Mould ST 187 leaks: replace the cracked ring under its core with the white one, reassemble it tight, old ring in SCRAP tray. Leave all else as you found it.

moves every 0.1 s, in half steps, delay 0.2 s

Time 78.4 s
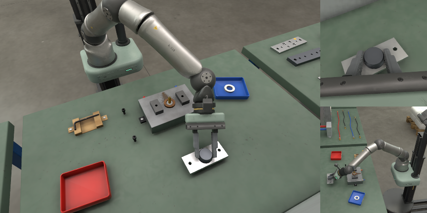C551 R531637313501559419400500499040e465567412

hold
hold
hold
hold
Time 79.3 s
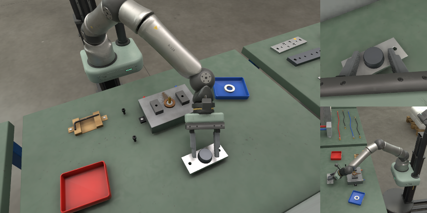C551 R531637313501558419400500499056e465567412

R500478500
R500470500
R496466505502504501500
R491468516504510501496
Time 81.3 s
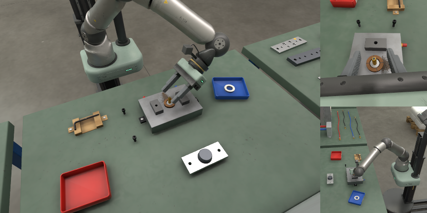C551 R504625365430559459449500586052e471557428

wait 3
R500506500
R501514498
R501526498
R500534500
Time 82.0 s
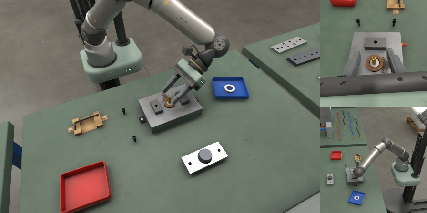C551 R504626365430559459449500586052e471558428

R502528501
R502518501
R500508500
hold
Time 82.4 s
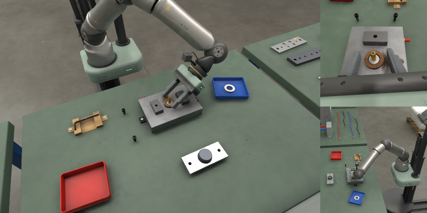C551 R504632365430559459449500586052e473560427

R500500500500500500485
hold
hold
hold
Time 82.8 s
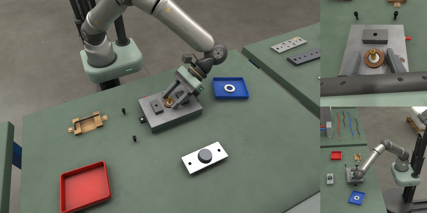C551 R504633365430559459449500586041e473560427

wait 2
R500492500
R500480500
R500458500
R500444497
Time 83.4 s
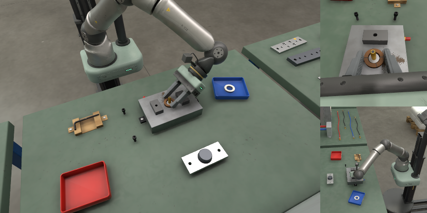C551 R504631365430559459449500586041e472560427

R495450494
R488466486
R472482468499502502500
R455492448500504500500
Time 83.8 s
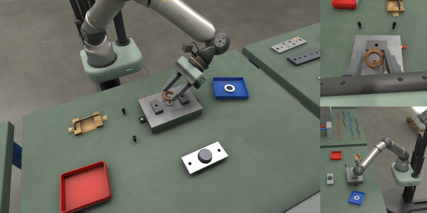C551 R503621363430559459449500586041e469556429

R440498431500504500500
R432498421
R429502418498502499500
R428504417500504500500
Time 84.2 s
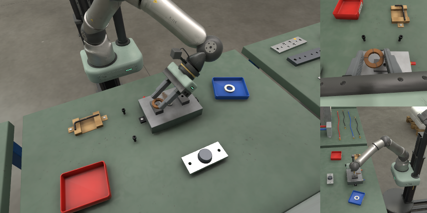C551 R490620349429559461452500588041e464556424

R429508418500504500500
R429510418e472516458
R429512418500502500500e470520457
R429516418500504500500
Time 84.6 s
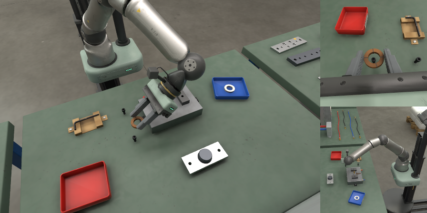C551 R474621331428559463454500589041e458558416

R429518418
R426520418499504502500
R429524418
R432526421498502499500
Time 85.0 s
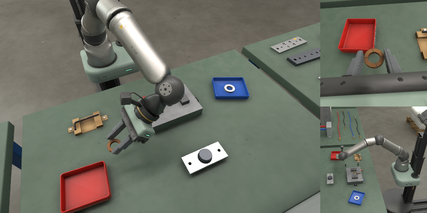C551 R458625313427559465457500590041e453565406

R436524429498502499500
R448522440500502500500
R468516460
R483508479
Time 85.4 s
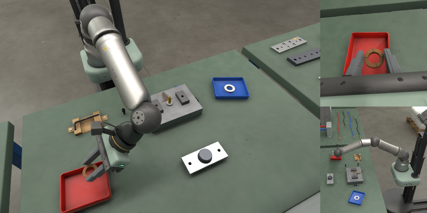C551 R444631297426559467459500591041e449575396

R495502494
hold
hold
hold
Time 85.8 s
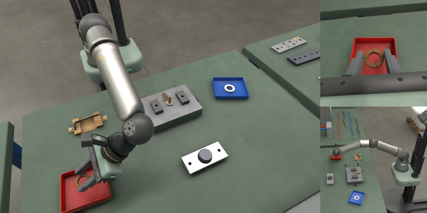C551 R442632295426559467459500591041e448578394

R500498497
R498498496501502496500
R496508495
R496522495502500497500
R500538497
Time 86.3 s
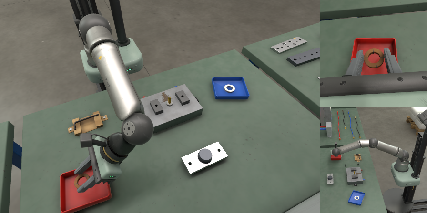C551 R441632294427560468460500592041e447579394

R500544500
R500536500
R500520500
R500508500
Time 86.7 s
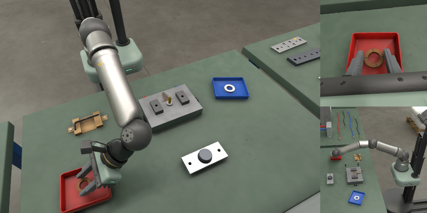C551 R441640294428561468459500591041e448582392

R500502500500500500511
hold
hold
hold
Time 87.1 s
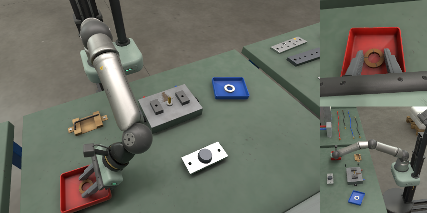C551 R441642294428561468459500591052e448582392

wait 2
R500494500
R500486500
R500470500
R502458501
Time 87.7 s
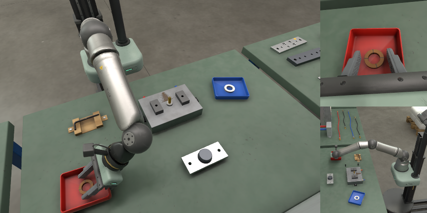C551 R441640294428561468459500591052e448581392

R506460505501498498500
R516470512502496497504
R538478529504488495500
R562482547506480492500
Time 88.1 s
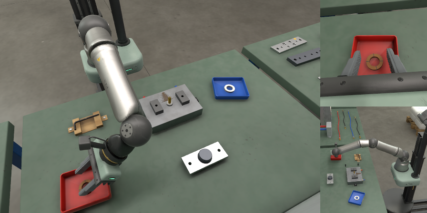C551 R443632295429562467458500591056e447577395

R580484564510476490500e498434546
R591484572510472490500e495434549
R597484574509468489500
R597484574507468490500
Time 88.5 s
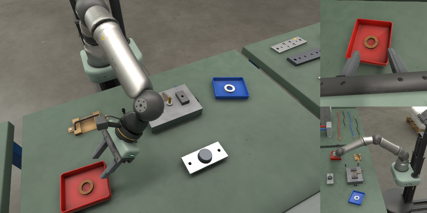C551 R459628307440569459442498582056e447563404

R596488576506468492500
R596490576506468492500
R597490574503468492500
R595492573502466494500
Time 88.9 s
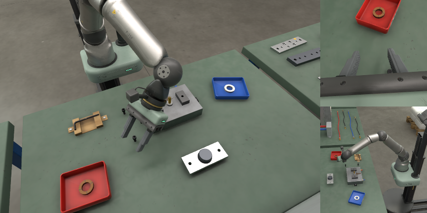C551 R481625324456574449423499564056e448552416

R597494574501466496500
R597496574498466496500
R597498574496466495500
R596500576495466496500
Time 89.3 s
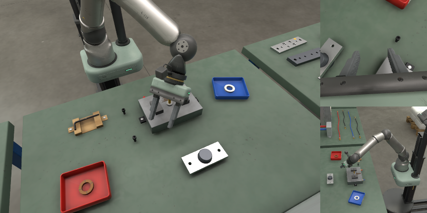C551 R503624340473575440409502542056e450546425

R595502573494468498500
R597508574493468500500
R596510576490468500500e525504519
R597512574488468499500
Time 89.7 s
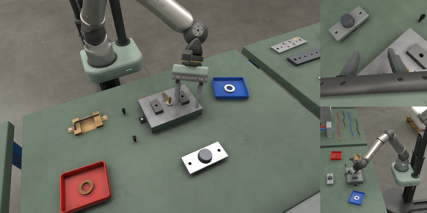C551 R524624356491573432402505518056e455545432

R597516574487468500500
R596520576486468502500
R596524576484470501500
R594526575483472502500
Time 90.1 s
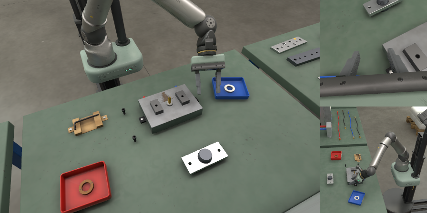C551 R546628373508566425400505493056e463548436

R585526567483474502500
R570524556484478501500
R546516535490486500500
R525510519494494501500
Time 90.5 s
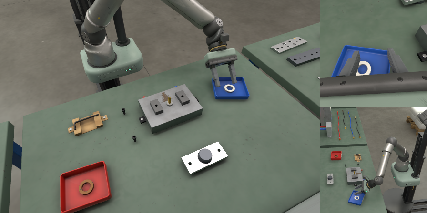C551 R565633387522556420403501474056e474554441

hold
R502502501500498500500
R498500499
hold
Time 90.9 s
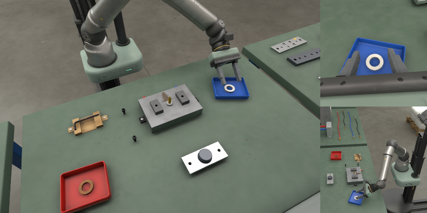C551 R568635390524554420404500471056e477555442

hold
R500506500
R501512498
R501526498
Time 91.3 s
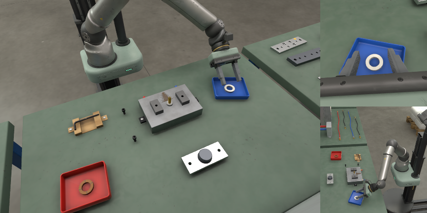C551 R568635390525554420404500471056e477555442

R502534497
R501528498
R501516498
R500508500
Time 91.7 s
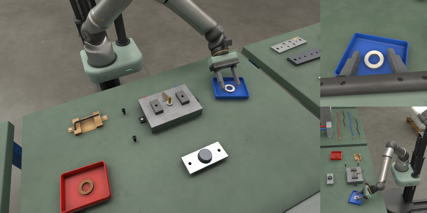C551 R568641389525554420404500471056e479558441

hold
hold
R500498500500500500481
hold
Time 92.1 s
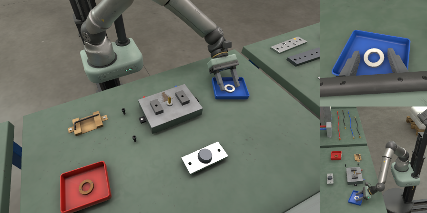C551 R568642389525554420404500471056e480559441

hold
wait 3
R500496500
R500490500
R500480500
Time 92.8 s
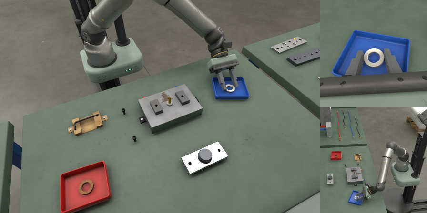C551 R568642389525554420404500471041e480558441

R498470499
R494468498503504500500e485488493
R486472495506508499500
R467474484513520500500
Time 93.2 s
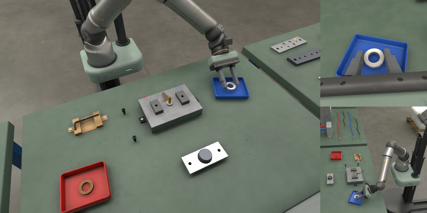C551 R568637389524554420404500471041e477556441

R447474477518532499500
R430474469523544500500
R419474468523552500500
R413476466519556502500
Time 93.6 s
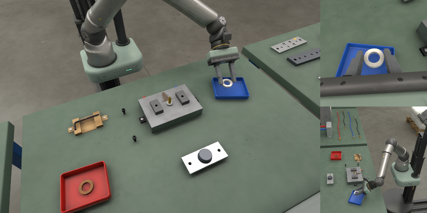C551 R559631385510563423401503489041e472553439

R414476464513556503500
R414478464509558504500
R414480467505560506500
R414482467500558510500
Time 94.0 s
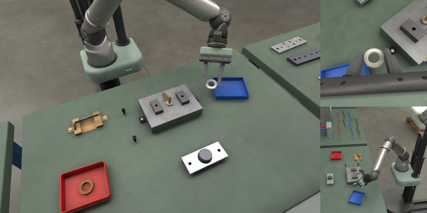C551 R540625378480572434405502531041e469552436

R414484467493558512500
R416486466489556514500
R417488467485554516500
R425492470482548517500
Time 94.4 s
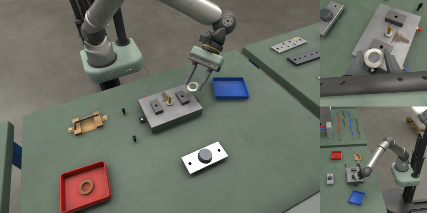C551 R521622371448569449428497569041e471556432

R438494475483538515500
R459498484489524511500
R479504491494512508500
R494508498498504503500
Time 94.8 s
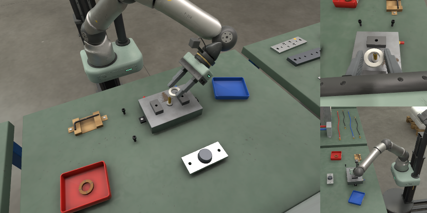C551 R506620365426557463454499589041e473560428

R498508499
R500506500
R500504500
hold
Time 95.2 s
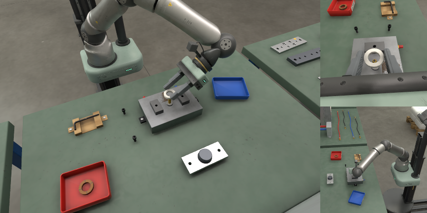C551 R504621365424554464457500591041e474561427

R500500500
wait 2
R500502500
R500506500
R500514500e497504490
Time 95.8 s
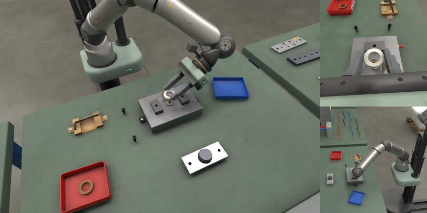C551 R504622365424554464457500590041e474561427

R498522499501500498500e497506490
R498532499e500508493
R502536501501500498500
R502534501501500498500
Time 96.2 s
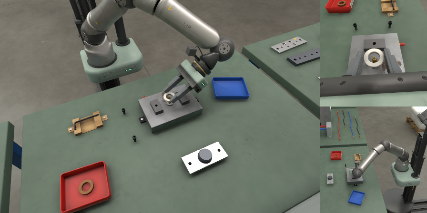C551 R504627365425555464457500590041e474562426

R500526500501500496500
R500516500
R500508500
R500504500
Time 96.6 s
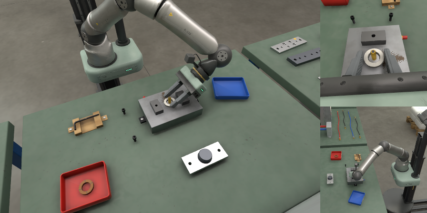C551 R504632365426557465457500590041e474564425

R500500500500500500511
R500500500
R500500500
hold
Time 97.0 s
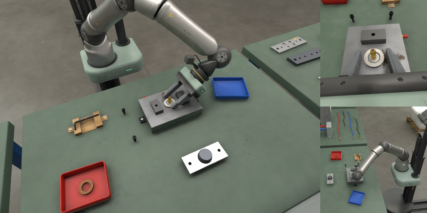C551 R504633365426557465457500590052e474564425

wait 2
R500494500
R500484500
R500468500
R500456500
R502458494500498500500
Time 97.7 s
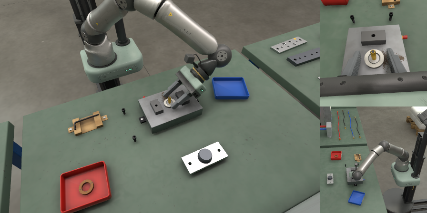C551 R504630365426557465457500590052e474563425

R508468486501492498504
R517476468505482494500
R526484449509470492500
R535492431507460490500
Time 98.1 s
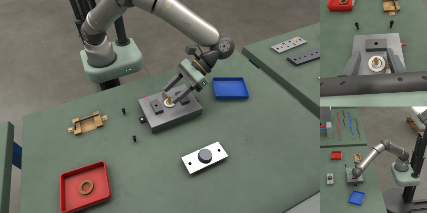C551 R505622362428558462453500588056e472560426

R541496423504452491500
R544502420503450492500
R545508418501450496500
R545516418497448498500
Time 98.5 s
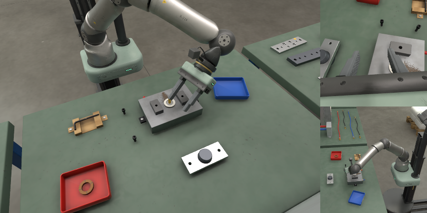C551 R513620347447565446428500570056e469560423

R545520418493448500500
R545524421489450501500
R544528423486452502500
R539526429485456503500e493520472
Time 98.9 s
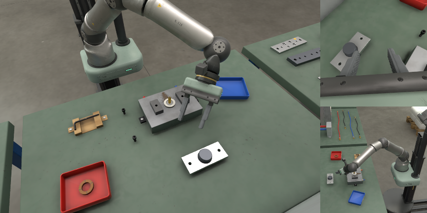C551 R523624329471563428408501538056e467562419

R533524440486464505500
R524518463489476504500
R512510481493488502500
hold
